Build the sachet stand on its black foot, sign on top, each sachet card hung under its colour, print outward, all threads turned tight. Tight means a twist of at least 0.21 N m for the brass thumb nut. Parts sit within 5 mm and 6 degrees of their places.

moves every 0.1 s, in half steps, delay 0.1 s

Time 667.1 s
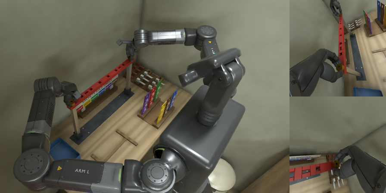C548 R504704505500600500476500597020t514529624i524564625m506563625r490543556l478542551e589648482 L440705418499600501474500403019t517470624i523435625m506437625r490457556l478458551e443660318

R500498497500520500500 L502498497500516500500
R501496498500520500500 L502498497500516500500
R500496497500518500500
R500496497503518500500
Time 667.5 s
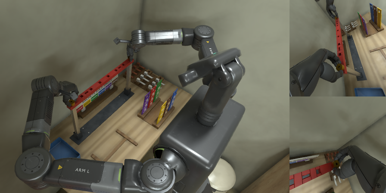C548 R504704505500600500489500599019t513529624i524564625m506563625r490543556l478542551e586649482 L440705418499600501465501406019t517470624i523435625m506437625r490457556l478458551e443660320

R500496497502520501500t511521493
R500496497500520500500
R500496497500516500500t512520493m500493497
R500496497500512500500 Lt492477491i499513496
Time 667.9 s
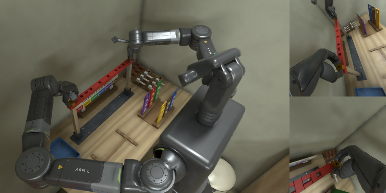C548 R504704505500600500501500600019t513529624i524564625m506563625r490543556l478542551e583649481 L440705418499600501465501406019t517470624i523435625m506437625r490457556l478458551e443660320

R500496497500508500500t512521493
R500496497500508500500
R500496497500508500500
R500496497500508500500
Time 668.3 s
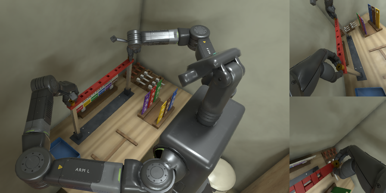C548 R504704505500600500506500600019t513529624i524564625m507563625r490543556l478542551e582649481 L440705418499600501465501406019t516470624i524435625m506437625r490457556l478458551e443660319

R498496499500508500500
R501498498500498500500 L501498498500500500500
hold
L502498497
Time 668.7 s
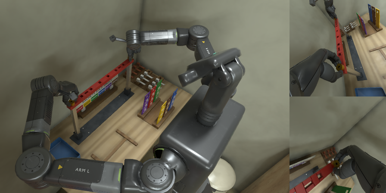C548 R504704505500600500507500600019t513529624i524564626m507563625r490543556l478542551e582649481 L440705418499600501466501406019t516470624i524435625m506437625r490457556l478458551e443660319

hold
hold
R500496497500508500500
R500496497500514500500t513521493i497488496 Lt492478491m500510496
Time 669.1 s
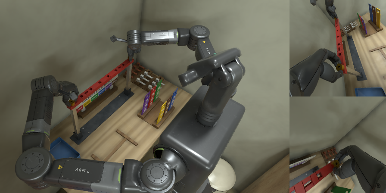C548 R504704505500600500508500600019t513529624i524564626m507563625r490543556l478542551e582649481 L440705418499600501466501406019t516470624i524435625m506437625r490457556l478458551e443660319

R500498497500518500500
R501498498500518500500
R502498497500518500500
R502498497500518500500t507523492m499492497
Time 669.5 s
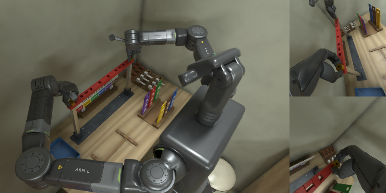C548 R504704505500600500519500598020t518529624i523563625m506563625r490543556l478542551e579649481 L440705418499600501466501406019t515470623i524435625m506437625r490457556l478458551e443660319

R501498498500518500500t507524492m499491497
R501498498500518500500i498488496
R501498498500518500500
R503498500500516500500
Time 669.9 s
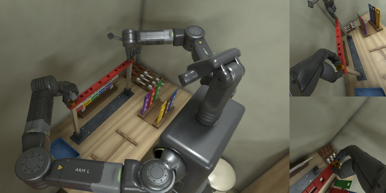C548 R504704505500600500530500595019t517529624i523563625m506564625r490543556l478542551e576650480 L440705418499600501466501406019t515470623i524435625m506437625r490457556l478458551e443660319

R503498500500510500500t507523492
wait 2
Rt505512497i499495498m500495498 Lt495489496i499506498m500505498
Rt501500500i500501500m500499500 Lt500499500i500501500m500501500
Rt501499500m500501500 Lt500501500i500499500m500499500
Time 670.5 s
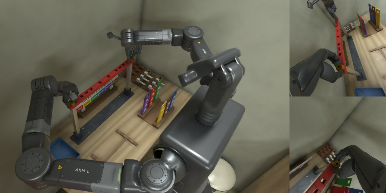C548 R504704505500600500534500594020t515528624i523563625m506564625r490543556l478542551e575650480 L440705418499600501466501406020t515470623i524435625m506437625r490457556l478458551e443660319

Rt501499500i500502500m500502500 Lt500502500i500499500m500498500
Rt501499500i500502500m500503500 Lt499502500i500498500m500497500
Rt501498500i500503500m500503500 Lt499502500i500498500m500497500
Rt501497500i500504500m500504500 Lt499502500i500497500m500496500
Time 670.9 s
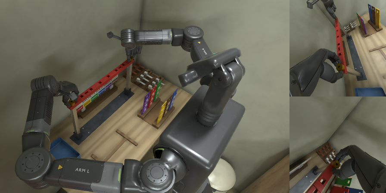C548 R504705505500600500534500594026t516525625i523566625m506566625r490543556l478542551e575650480 L440705418499600501465500406025t515473624i525432625m506434625r490457556l478458551e443660320

Lt500502500i500499500m500498500
Rt500499500r500498502l500499502 Lt500502500m500498500r500501504l500501503
Rt499500500r500499504l500499503 Li499500500
Rr501497505l501497504 Lr500502507l501502506
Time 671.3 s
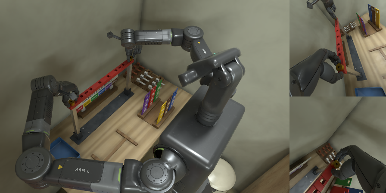C548 R504705505500600500534500594031t516523625i523569625m506570625r490542557l478541552e575650480 L440705418499600501465500406029t515475624i525431625m506431625r490458558l478459552e443660320

Rr500499506l501499505 Ll500501503
Rr500500504 Lt500501501r500500503l500500503
Rr500500504l500500503 Lr500500502l500500502
Lr500500502
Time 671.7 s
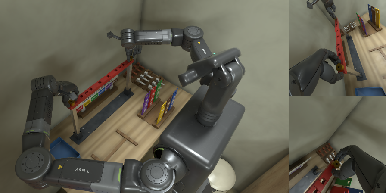C548 R504705505500600500534500594031t515523625i523569625m506570625r490541563l478539557e575650480 L440705418499600501465500406031t515476624i524430625m506430625r490459563l478460557e443660320

R502492497r500500502l500500502 L501494498
R501474498r500500502l501500502 L501474498r500500502l501500501
R503454500r500500501 L501454496500498500500r500501501
R512450514500492500500e519476502 L504448488503490500500
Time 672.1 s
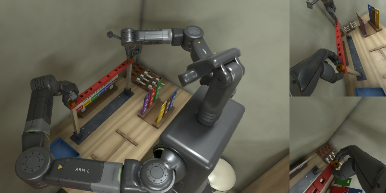C548 R504702505500600500534500594031t515523625i523569625m506570625r490540566l479539559e575648480 L440701418499600501465501406031t515477625i524430625m506430625r490459565l479460558e443659320

R524462531500480500500e541482506 L507458478504482498500l500501501
R535490550500470503500e558496510 L508472473505472496500
R542522557500464503500e571510509 L508486471504464495500
R536546551500464503500e565520507 L508492471505460496500
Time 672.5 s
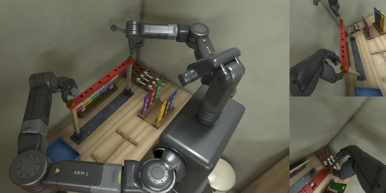C548 R510698514499600500516501599031t515523625i523569625m506570625r490540566l479539560e586647481 L441694413501600504483504402031t515477625i524430625m506430625r490460566l479461559e443656311

R528558539499464502500 L508494471506460495500
R518558526499462502500 L509498469506462495500
R515554519499460504500 L507504468506462495500
R513552515499460504500 L509502469506462495500
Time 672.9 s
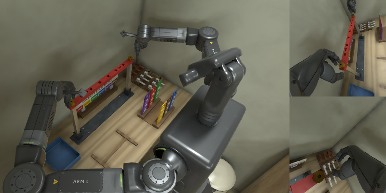C548 R514709520498600498493502600031t515523625i523569625m506570625r490540566l479539560e596652482 L442694408502600508507508401031t515477625i524430625m506430625r490460566l478461559e443654301

R513556515499462504500 L509504469506462495500
R512562517500462503500 L509508469506460495500
R514566518500462503500 L509510472506460495500e506500476
R514572518499460504500e520520498 L508512473505460494500e505500481
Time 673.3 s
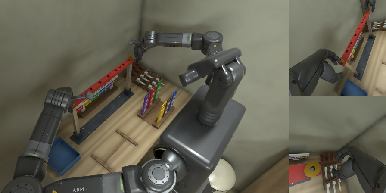C548 R516721524497600497466502594031t515523625i523569625m506570625r490540566l479539560e603657481 L444696403502599513534512407031t515477625i524430625m506430625r490460566l478461559e444655294

R513574515499460504500 L508512473504462495500
R513570515499462504500 L508512473505462496500
R513576515499462502500 L508516473506462495500
R513576515499460502500 L506516472506460495500
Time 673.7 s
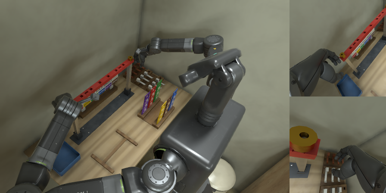C548 R519736527496600495442502581031t515523625i523569625m506570625r490540566l479539560e604661481 L445698398501599517558513420031t515477625i524430625m506430625r490460566l478461559e445657291

R511572516499460504500 L506514472506462495500
R511564516500466503500 L508514476505466496500
R510550513500472503500 L508510481505472496500
R505528504
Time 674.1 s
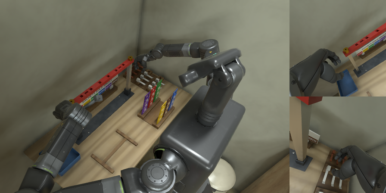C548 R521751531496600493423501564031t515523625i523569625m506570625r490540566l479539560e600668480 L446702393500598522577514438031t515477625i524430625m506430625r490460566l478461559e445660290

R503508500502494501500 L502500494500494500500
L501498496
hold
hold
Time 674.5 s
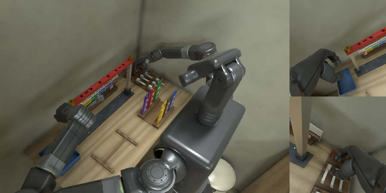C548 R522754531495600493420500560031t515523625i523569625m506570625r490540566l479539560e600670480 L446702393499598522580514442031t515477625i524430625m506430625r490460566l478461559e445660290

hold
hold
R498494499 L500500497
hold
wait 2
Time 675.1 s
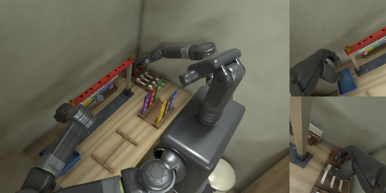C548 R522753532495600493420501560031t515523625i523569625m506570625r490540566l479539560e600669480 L446702393499598522580514441031t515477625i524430625m506430625r490460566l478461559e445660290

Ri500501500
Rt500497501i500506502m500496498 L501498498
Rt499486502i497517503m499483486
Rt500474500i496527500m499477470
Rt500470498i493528497m500481460
Rt500477497i494520496m501491465
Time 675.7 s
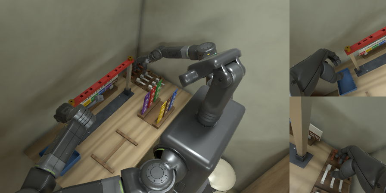C548 R522753532495600493420501560050t515505626i520591627m505549603r490540566l479539560e600669480 L446702393499598522580514441031t515477625i524430625m506430625r490460566l478461559e445660290

Rm501497483
Rm501498493
Rm500499496
Rm500500496
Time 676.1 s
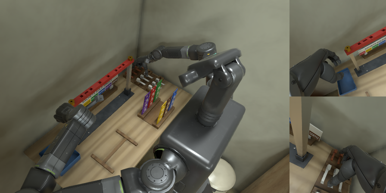C548 R522753532495600493420501560071t515488623i515604624m506543578r490540566l479539560e600669480 L446702393499598522580514441031t515477625i524430625m506430625r490460566l478461559e445660290

hold
hold
hold
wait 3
R500520497500498500500t500507502i499498501
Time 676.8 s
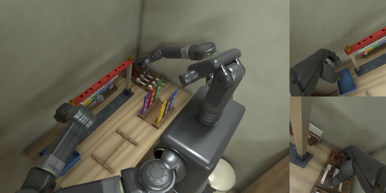C548 R522753532495600493420501560071t515488623i515604624m506544574r490540566l479539560e600669480 L446702393499598522580514441031t515477625i524430625m506430625r490460566l478461559e445660290

R500542497t500513501i499492501
R501556496t500516501i500488501
R501548498t500512500i500487500
R502532497t500511500i500488500e486516495
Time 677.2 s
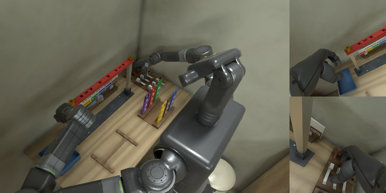C548 R521763532496600493420501560049t515504624i515592625m506544574r490540566l479539560e596676479 L446702393499598522580514441031t515477625i524430625m506430625r490460566l478461559e445660290

Rt500512500i500488500
Rt500513500i500487500
Rt500511500i500488500
Rt500509500i500489500
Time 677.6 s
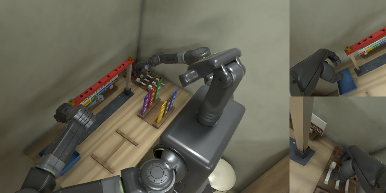C548 R522765531495600493420501560028t515517625i515577625m506544574r490540566l479539560e595676479 L446702393499598522580514441031t515477625i524430625m506430625r490460566l478461559e445660290

Rt500506500i500495500
Rt500502500i500496500
Rt500499500
Rt501506498i501491498m500500499r500500499l500500499
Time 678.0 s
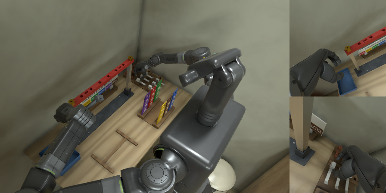C548 R522765531495600493420501560020t515522625i515571625m506543574r490540566l479539560e595676479 L446702393499598522580514441031t515477625i524430625m506430625r490460566l478461559e445660290

Rt500503499i500497499m500500501r499500500l500500499
R498502499t501509499i501493499m500500499r500500498l500500498
R497514500502500501500t500499501i500502501m500500501r500500501l500500501
R497524500t500497501i499503501l500500501
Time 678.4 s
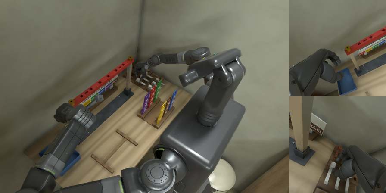C548 R521766532495600493420500560011t516528624i516565625m506543573r490540565l479539559e594677478 L446702393499598522580514441031t515477625i524430625m506430625r490460566l478461559e445660290

R498530499i499505501r500500501
R500522497
hold
R501500498
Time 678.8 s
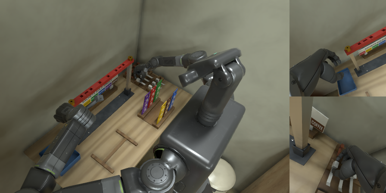C548 R521771532495600493420500560018t515524624i515570626m506543574r490540566l478539560e592681477 L446702393499598522580514441031t515477625i524430625m506430625r490460566l478461559e445660290

hold
hold
Rt500504500i500497500
Rt500506500i500495500
Ri500494500
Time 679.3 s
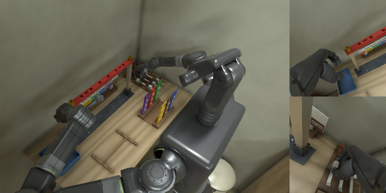C548 R521771532495600493420500560016t515525624i515569626m506543574r490540566l478539560e592682477 L446702393499598522580514441031t515477625i524430625m506430625r490460566l478461559e445660290

Rt500505500i500494500
Rt500504500i500494500
Rt500500499i500498500
Rt500507498i501491497m500500499r500500499l501500499
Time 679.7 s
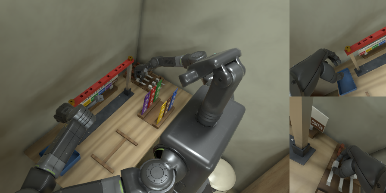C548 R521771532495600493420500560009t515529625i515564626m506543574r490540566l478539560e592682477 L446702393499598522580514441031t515477625i524430625m506430625r490460566l478461559e445660290

Rt501515495i502485494m500500497r500500497l501500497
Rt502521493i503481492
Ri503483493m500500497r500500497l501500497
R501492498i503483494m500500497r500500497l501500497
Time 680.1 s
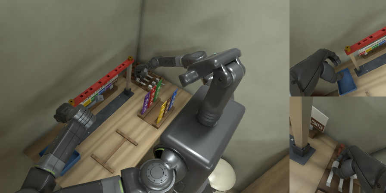C548 R521771532495600493420500560007t515530624i515561625m506544572r490540563l479539557e592682477 L446702393499598522580514441031t515477625i524430625m506430625r490460566l478461559e445660290

R501472498i503482494m500500497
R501446496m500500497r500500497l500500498
R505420484t502519494m500500497r500500497l500500498
R513406470e553422516
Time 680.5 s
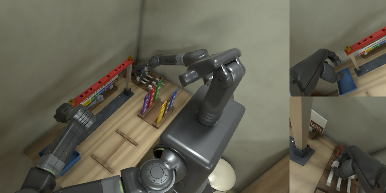C548 R521764532495600494420500560007t515531624i515562625m506544568r490540560l479539554e597674479 L446702393499598522580514441031t515477625i524430625m506430625r490460566l478461559e445660290

R520398458m500500497r500501498l500501498
R525394448
R526392444m500500497r500501498
R525392441
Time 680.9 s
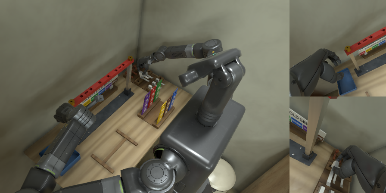C548 R525744523495600494420499560007t515531624i515562625m506544565r490540558l479540552e612661479 L446702393499598522580514441031t515477625i524430625m506430625r490460566l478461559e445660290

R522394442m500501498r499501499l500501499
R521394440
R512394436
R499398429r500502499l500501500
